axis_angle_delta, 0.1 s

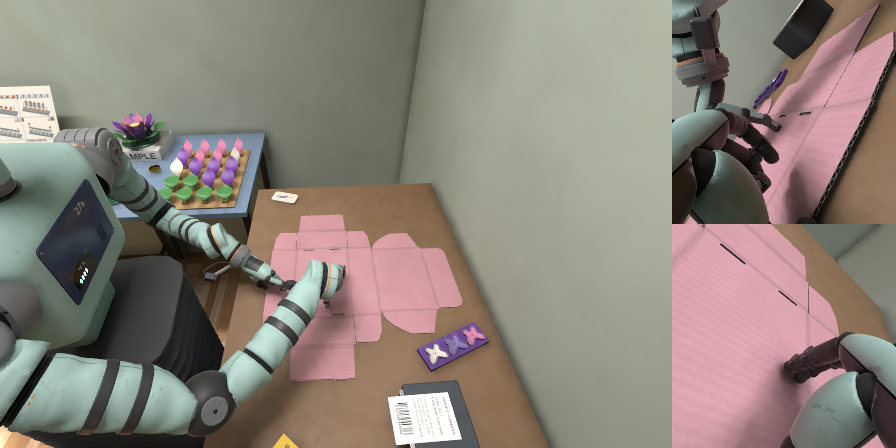R 530 41 13, 2 2 -100, 50 87 3, 81, tips 12 -9 102, 18 89 104, 3 90 105. L 378 68 13, 35 -13 -93, -77 53 -36, 32, tips 14 -8 91, 13 -69 91, 5 -37 62. Base. Camera 455 -463 725, 12 72 -68, 98 -18 -1

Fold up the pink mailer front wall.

right position: -0.3 -0.1 -1.8; rotation: 0.10 0.91 0.41 0.9; gripper: 7.1; thumb: 0.5 0.3 0.1; index: 0.0 0.0 0.0; middle: 0.5 -0.6 0.2
left position: 0.5 0.0 0.5; rotation: -0.30 -0.95 0.02 2.6; gripper: 1.6; thumb: -0.5 -0.6 -0.3; index: 0.0 0.0 0.1; middle: -0.1 0.0 0.0
base: 0.0 0.0 0.0
